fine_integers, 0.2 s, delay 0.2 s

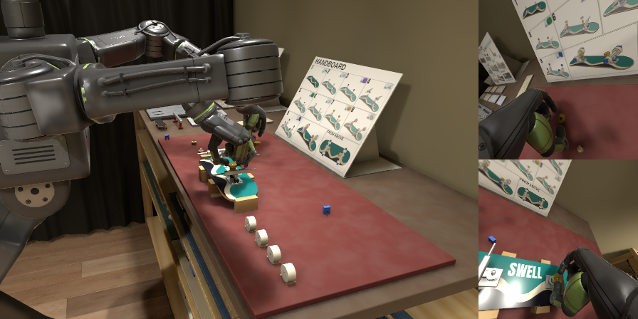R 402 -54 80, 0 1 -100, 92 -40 -1, 7, tips 17 32 106, 18 62 107, 7 45 63, -10 43 56, -22 42 51. L 584 251 34, 0 -1 -100, -76 -65 0, 16, tips 17 -25 106, 17 -69 108, 6 -43 74, -10 -40 66, -21 -39 60. Base. Camera 137 -851 425, 31 88 -36, 94 -34 -1
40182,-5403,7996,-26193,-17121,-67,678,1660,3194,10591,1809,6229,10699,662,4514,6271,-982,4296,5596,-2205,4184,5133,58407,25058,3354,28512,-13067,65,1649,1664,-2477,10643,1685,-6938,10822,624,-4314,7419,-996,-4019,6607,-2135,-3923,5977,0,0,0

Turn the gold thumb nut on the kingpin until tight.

40101,-5177,7789,-31074,-4601,68,0,1822,3849,10368,1892,5700,10492,660,4516,6261,-997,4228,5645,-2174,4185,5137,58415,25137,3318,28511,-13073,50,1616,1657,-2461,10643,1638,-6936,10811,621,-4326,7367,-999,-4019,6607,-2085,-3923,5965,16,3,3
